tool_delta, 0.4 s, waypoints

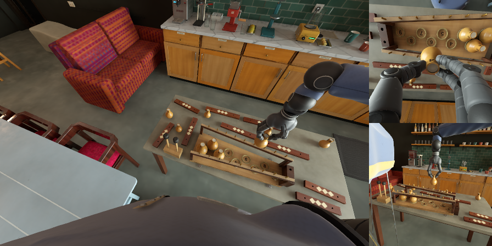R 422 628 356, 1 100 1, -93 0 37, 17, tips 0 -19 176, 15 21 178, -15 19 178. Base. Camera 933, 0 82 58, 100 1 0

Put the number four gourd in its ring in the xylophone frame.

R514595533499500500485t500511495i500492497m500491497 B500500500
